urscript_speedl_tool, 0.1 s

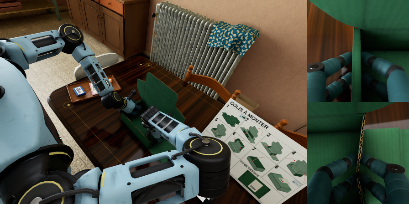R 112 677 417, 27 94 22, 64 0 -77, 0, tips 20 -5 131, 19 8 131, -19 9 129, -19 -5 128. L -11 685 592, 51 72 47, 67 0 -74, 5, tips 19 9 130, 19 -13 129, -19 -12 129, -19 14 128. Base. Camera 715, 9 72 69, 99 -13 0

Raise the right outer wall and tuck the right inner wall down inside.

speedl(in_tool([0.000, 0.000, 0.000, 0.00, 0.00, 0.00]), a=5) # right
rq_move(255) # right
set_thumb([0.010, -0.110, 0.060]) # right
set_index([0.000, 0.210, 0.100]) # right
set_middle([0.000, 0.050, 0.020]) # right
set_ring([0.000, -0.040, 0.020]) # right
speedl(in_tool([0.000, 0.000, 0.000, 0.00, 0.00, 0.00]), a=5) # left
rq_move(254) # left
set_thumb([0.001, -0.070, -0.050]) # left
set_index([0.000, 0.120, -0.080]) # left
set_middle([0.000, 0.120, -0.080]) # left
set_ring([0.000, -0.120, -0.070]) # left
set_base([0.000, 0.000, 0.00])
